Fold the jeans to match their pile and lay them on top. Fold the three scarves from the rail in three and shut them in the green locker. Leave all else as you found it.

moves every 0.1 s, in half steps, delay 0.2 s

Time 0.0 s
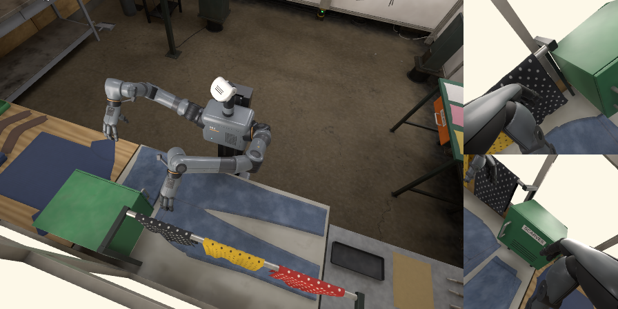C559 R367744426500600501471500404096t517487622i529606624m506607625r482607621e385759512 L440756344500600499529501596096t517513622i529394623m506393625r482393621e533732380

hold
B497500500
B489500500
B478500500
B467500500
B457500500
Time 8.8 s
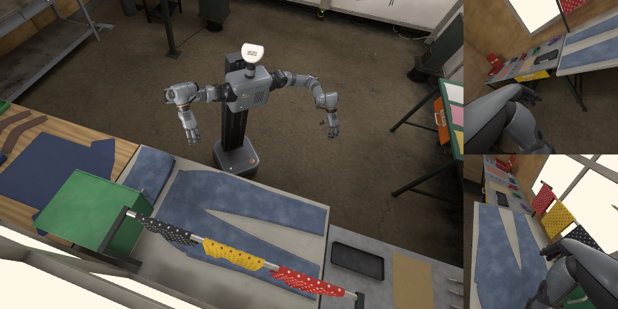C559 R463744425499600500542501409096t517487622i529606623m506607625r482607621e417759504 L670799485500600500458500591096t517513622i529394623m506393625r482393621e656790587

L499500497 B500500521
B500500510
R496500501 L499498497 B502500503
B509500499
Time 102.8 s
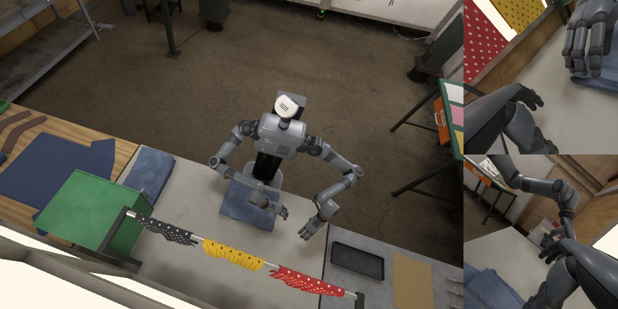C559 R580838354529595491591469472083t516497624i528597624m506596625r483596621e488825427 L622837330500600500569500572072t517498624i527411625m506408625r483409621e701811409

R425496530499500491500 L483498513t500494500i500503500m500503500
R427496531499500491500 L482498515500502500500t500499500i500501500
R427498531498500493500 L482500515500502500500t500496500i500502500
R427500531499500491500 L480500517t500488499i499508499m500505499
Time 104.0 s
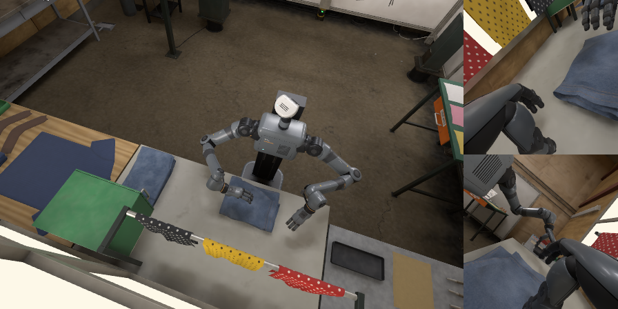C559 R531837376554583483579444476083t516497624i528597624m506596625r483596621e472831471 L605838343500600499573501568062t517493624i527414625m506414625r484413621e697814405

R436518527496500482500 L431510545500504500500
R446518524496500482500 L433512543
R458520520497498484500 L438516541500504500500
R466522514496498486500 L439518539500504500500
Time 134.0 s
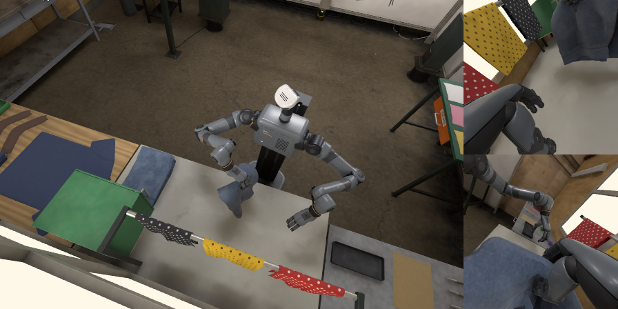C559 R523787379516598488578480441020t513528623i525564625m506565626r486565621e466794465 L598812334500600500589500545062t517493623i527414624m506414624r484414621e688795392

B500500433
B500500429
L499500502 B500500426
Rt510542481 B500500423
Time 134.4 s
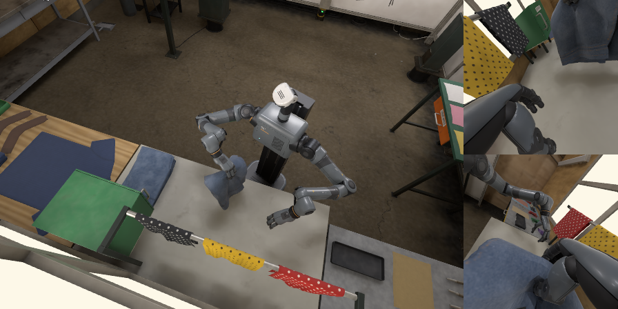C559 R506787394514598486566480428019t512528623i525563625m506565626r486566621e465794489 L571812335500600500596500528062t517493623i527414624m506414624r484414621e670795376

R501496503500502500500m500484493 B500500421
B500500419
Ri498476490m500483493 B500500417
R501494503 B500500415
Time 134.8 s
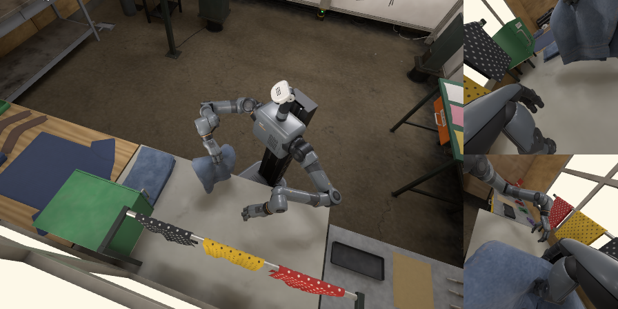C559 R489787416510598483547480414019t510528623i525562625m506565626r486566621e472794518 L538812344500600500600500505062t517493623i527414624m506414624r484414621e645795360

L501498503 B500500415
Ri498477490 B500500415
Rt513543481 B500500415
B500500415
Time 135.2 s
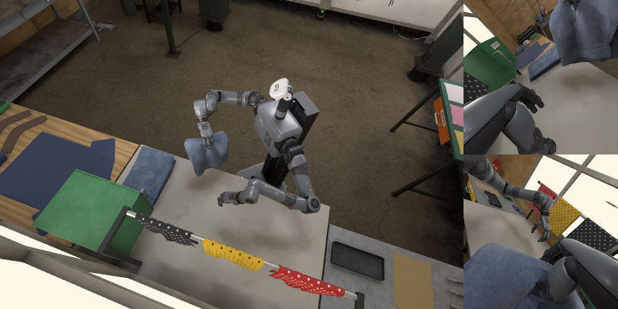C559 R477787444505598481524480405019t508527623i525561625m506564625r486566621e486794547 L506812362500600500598500479062t517493623i527414624m506414624r484414621e613795351

B500500417
B500500419
B500500421
Ri498478490 B500500423
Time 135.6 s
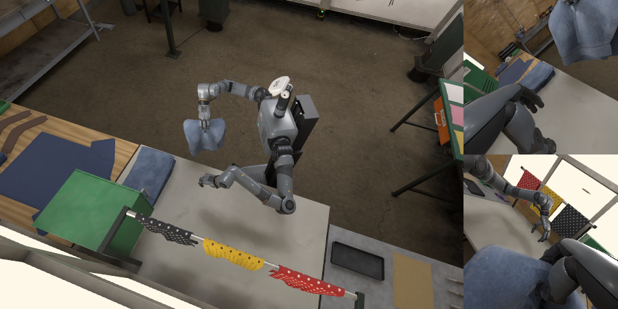C559 R472787475500598480499480402018t507527623i525560624m506564625r486567621e507794572 L479812388500600500589500455062t517493623i527414624m506414624r484414621e580795349

Rt515544481 B500500425
B500500429
B500500432
Ri498478490 B500500437
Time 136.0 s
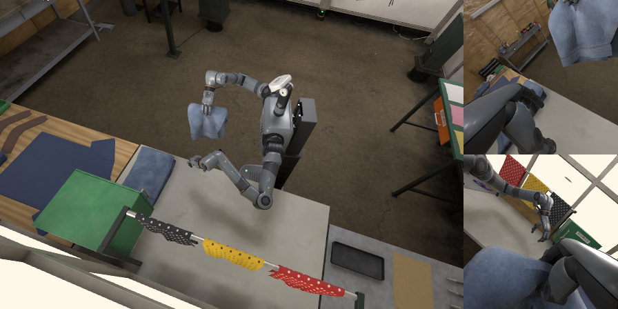C559 R475787503496598481476480405018t506527623i525560624m506564625r486567621e532794589 L461812417500600500576500435062t517493623i527414624m506414624r484414621e550795356

Rm500483493 B500500441
B500500446
L501500496 B500500450
R501496498t516545480 B500500455
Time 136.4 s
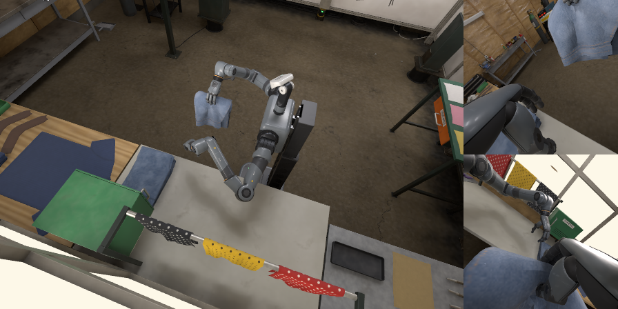C559 R482787526492598482457480412017t505527623i525559624m506563625r486567621e555794599 L452812444500600500562500421062t517493623i527414624m506414624r484414621e527795366

B500500461
R501494498 L503498499 B500500467
Rr500494498 B500500472
Ri498479490 B500500478
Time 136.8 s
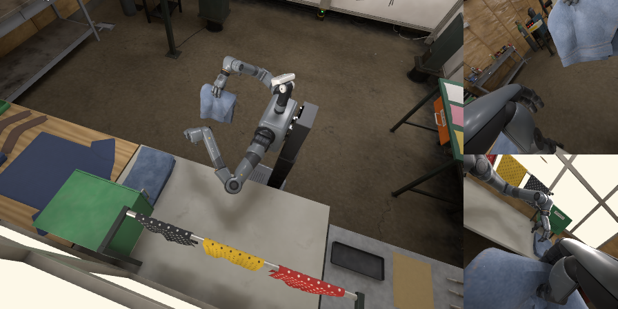C559 R490787541489598483445480419017t504527622i525558624m506563625r486567621e573794603 L449812463500600500550500413062t517493623i527414624m506414624r484414621e512795376

R501496498 B500500484
L501500496 B500500490
hold
B504500500
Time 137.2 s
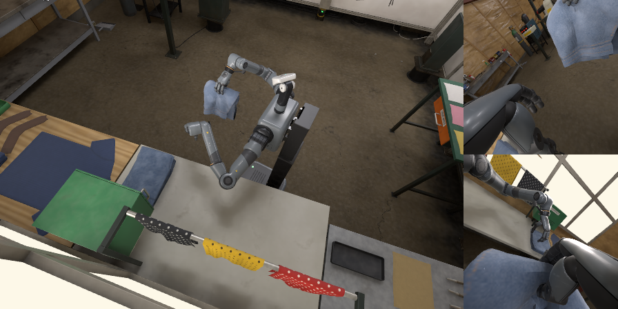C559 R495787548488598484440480423017t503527622i524558624m506563625r486568621e581794604 L448812474500600500544500410062t517493623i527414624m506414624r484414621e505795382

L501498498 B512500501
R498496499 B522500500
B530500500
B539500500
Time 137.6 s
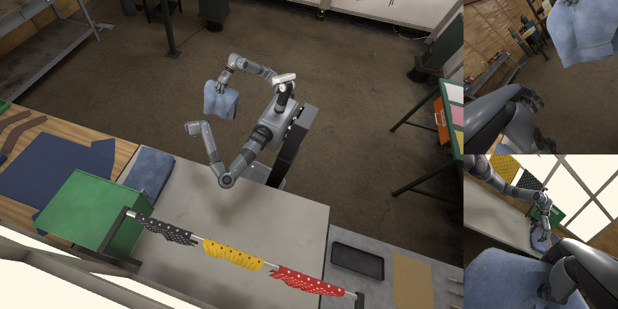C559 R494787549488598484439480423017t503527622i524558624m506563625r486568621e580794605 L447811475499600500543500410062t517493623i527414624m506414624r484414621e503795384

R497498503 B546500500
B552500500
B558500500
B562500500
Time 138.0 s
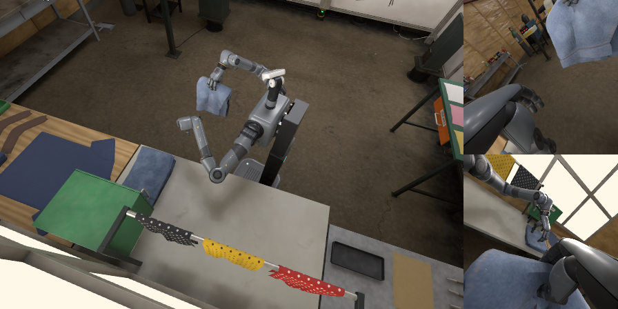C559 R479787557488598484439480423017t503527622i524558624m506563626r486568621e566794613 L432812483500600500543500410062t517493623i527414624m506414624r484414621e489795392

B565500500
B567500500
B568500500
B568500500
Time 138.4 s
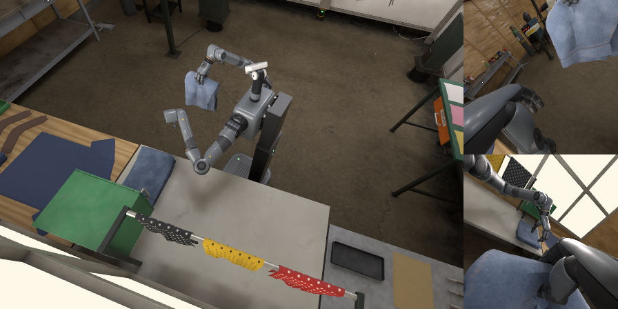C559 R456787571488598484439480423017t503527622i524558624m506563626r486568621e543794626 L408812497500600500543500410062t517493623i527414624m506414624r484414621e465795405

B566500500
B562500500
B558500500
B553500500
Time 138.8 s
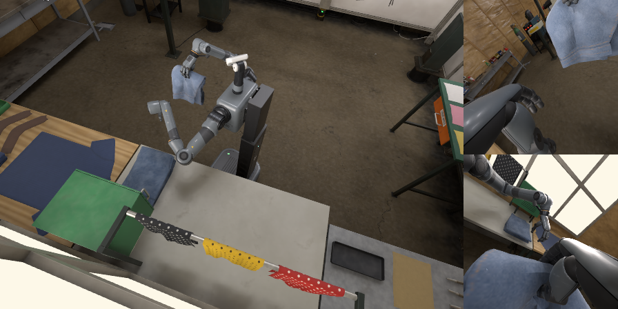C559 R429787586488598484439480423017t503527622i524558624m506563626r486568621e517794641 L382812512500600500543500410062t517493623i527414624m506414624r484414621e439795420

B546500500
B539500500
B531500500
B522500500
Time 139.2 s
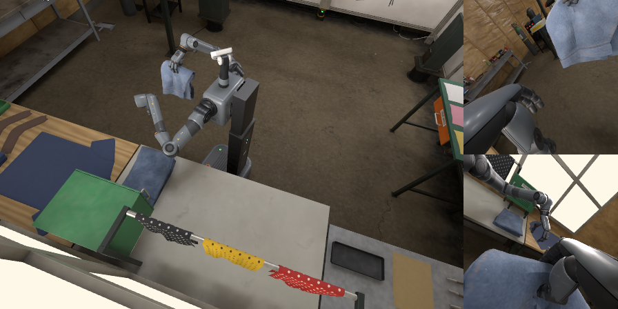C559 R408787598488598484439480423017t503527622i524558624m506563626r486568621e496794653 L361812524500600500543500410062t517493623i527414624m506414624r484414621e419795432

B512500500
hold
B500500505
B500500512
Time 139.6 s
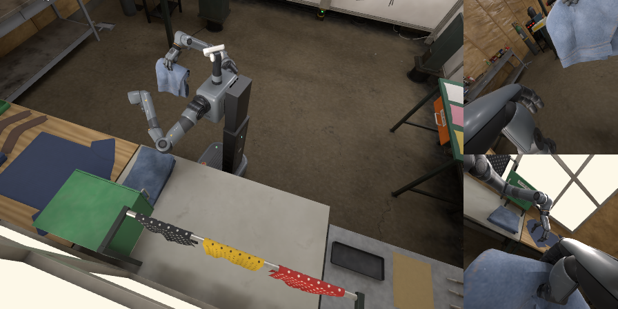C559 R399787603488598484439480423017t503527622i524558624m506563626r486568621e487794658 L352812529500600500543500410062t517493623i527414624m506414624r484414621e410795437

B500500521
B500500529
R499496497 B500500536
R501494496 L501498496 B500500542
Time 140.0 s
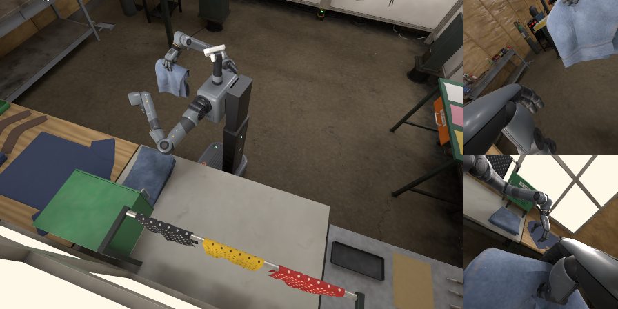C559 R398787600488598484442480421017t503527622i524558624m506563626r486568621e483794658 L353811524500600500546500411062t517493623i527414624m506414624r484414621e413795435

R503494497501500503500 B500500548
L503500497 B500500553
R501496498500500500500 B500500559
L501500498 B500500564
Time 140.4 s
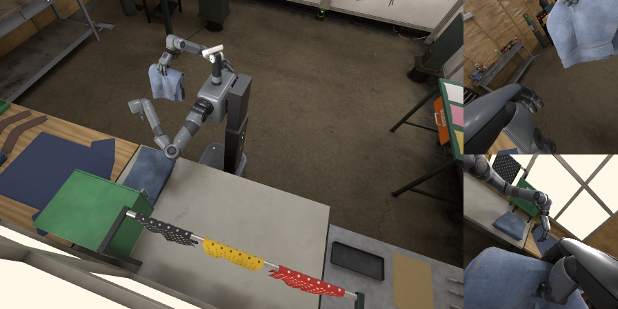C559 R391787589490598483450480416017t504527622i524558624m506563626r486568621e467794655 L354812509500600500555500416062t517493623i527414624m506414624r484414621e425795425

B500500569
B500500573
R503494499 B500500577
Rt515545480 L503498499 B500500579
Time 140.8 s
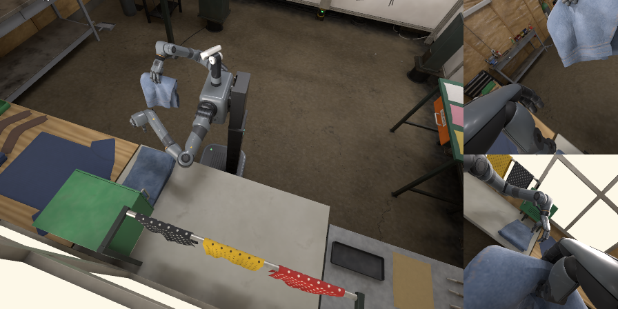C559 R381787565494598481469480407017t506527623i525558624m506563626r486568621e444794647 L362812479500600500571500430062t517493623i527414624m506414624r484414621e447796413

Ri498478490 L503498499500498500500 B500500581
B500500582
B500500583
B500500583
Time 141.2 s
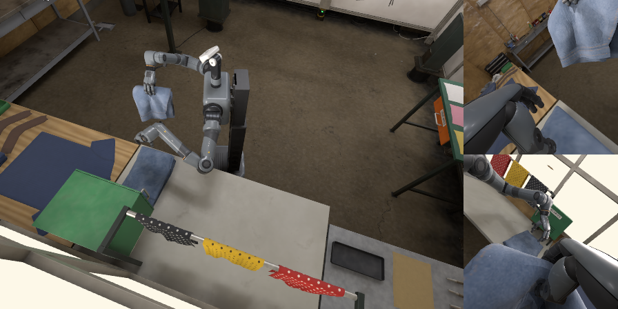C559 R377787537499598480492480402018t508527623i525559625m506563626r486567621e418794631 L379812449500600500586500449062t517493623i527414624m506414624r484414621e477796405

Rm500483493 B500500583
Ri498476489 B500500581
Rt512545479 B500500578
B500500575
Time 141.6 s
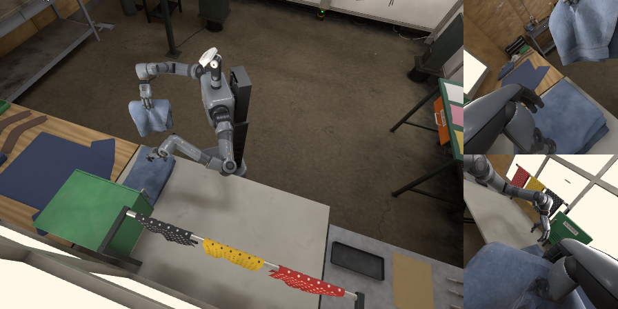C559 R379787506504598480517480403018t510527624i525560625m506563626r486567621e396794608 L403812422500600500596500473062t517493623i527414624m506414624r484414621e510796404

Rm500483492 B500500571
Rt511546479 B500500568
B500500563
B500500557
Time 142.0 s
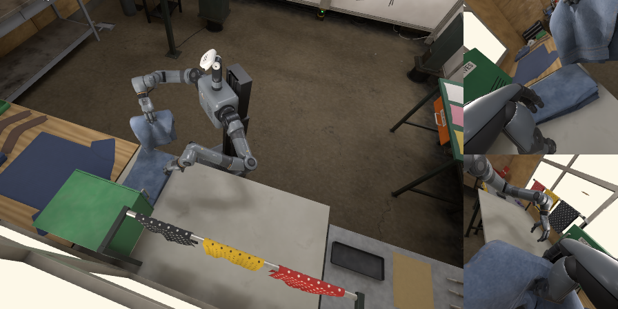C559 R388787480508598482539480410018t511527624i525560625m506563626r486566621e381794583 L431812404500600500600500496062t517493623i527414624m506414624r484414621e539796411

B500500551
L499500502 B500500545
B500500538
L499498502 B500500531
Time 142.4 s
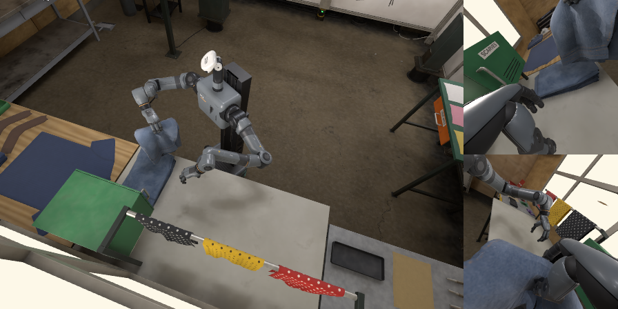C559 R398787463511598483553480417018t512528624i525561625m506563626r486566621e373794562 L453812395500600500599500512062t517493623i527414624m506414624r484414621e560796420

R499496504 B500500524
B500500517
R499494504 L497498503500502500500 B500500510
hold
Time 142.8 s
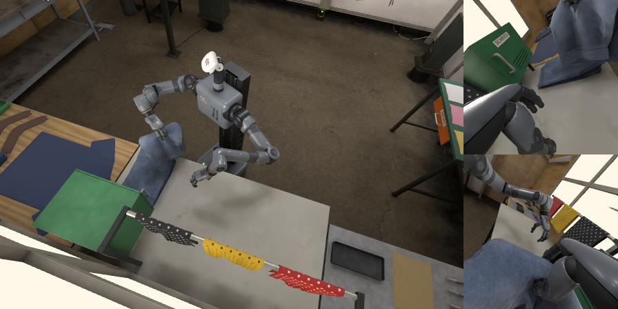C559 R407787452513598485562480424018t512528624i525561625m506563626r486566621e371794549 L469812391500600500597500524062t517493623i527414624m506414624r484414621e571796427

hold
R499496502
hold
L502500501
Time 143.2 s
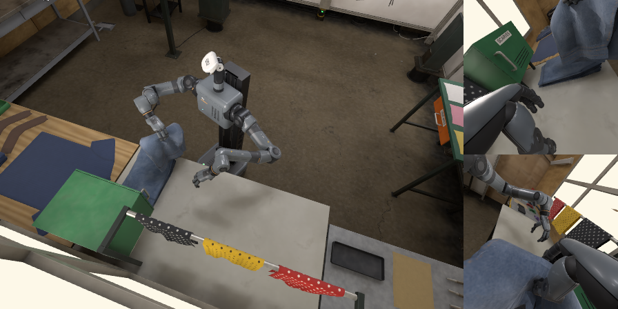C559 R408787451513598485564480425018t513528624i525561625m506563626r486566620e371794547 L472812390500600500597500525062t517493623i527414624m506414624r484414621e572795428

hold
hold
hold
hold
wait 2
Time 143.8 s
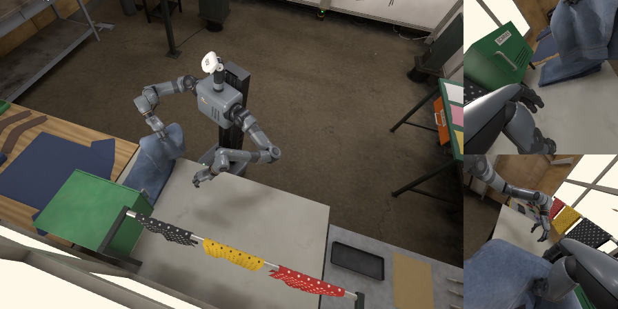C559 R408787451513598485563480425018t513528624i525561625m506563626r486566620e371794547 L471812390500600500597500525062t517493623i527414624m506414624r484414621e572795428

hold
R490496492500504500500
R478496482498510499500
R468496470498516499500
R458496461498522499500
R456496456496524501500
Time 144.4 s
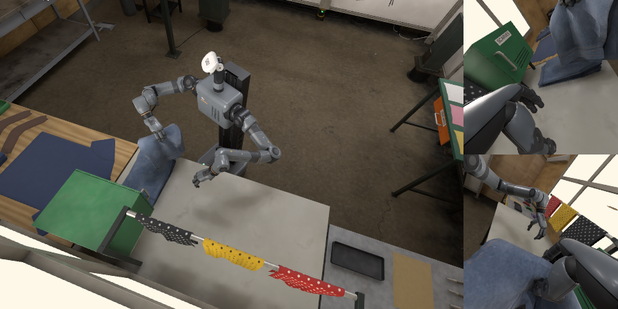C559 R405787448513598484559480422018t512528624i525561625m506563626r486566620e371794547 L471812390500600500597500525062t517493623i527414624m506414624r484414621e572795428

R457498457496524501500m500482492
R457496457498524499500
R457498457498524499500
R460498455496524501500
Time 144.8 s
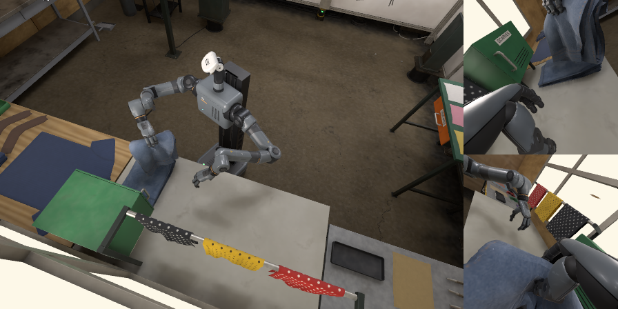C559 R395787438510598480544478413018t511528624i525561625m506563626r486566620e370792544 L471812390500600500597500525062t517493623i527414624m506414624r484414621e572795428

R462498456496524501500
R463496454497524501500
R463498452497524501500
R463498452496524501500
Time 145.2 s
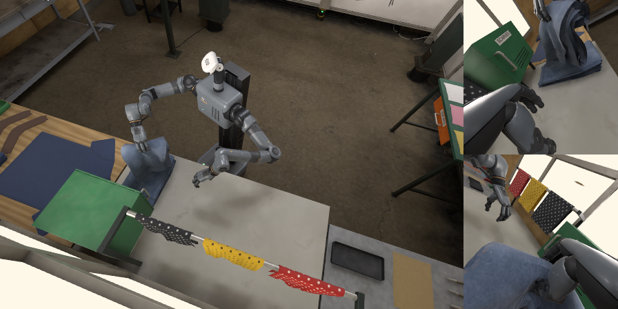C559 R385788428507597477527476407018t509528624i525560625m506563626r486566621e371791539 L471812390500600500597500525062t517493623i527414624m506414624r484414621e572795428

R463498452496526501500
R463498452496526501500
R463500452496526501500
R466502451496526501500
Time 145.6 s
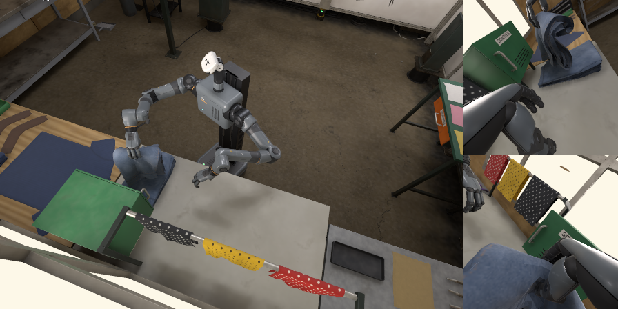C559 R376789416502597475509475404017t508528623i525560625m506563626r486567621e372790532 L471812390500600500597500525062t517493623i527414624m506414624r484414621e572795428

R466502449496526501500
R469504448495526503500
R473506449497526503500i498476489
R479508449497524501500
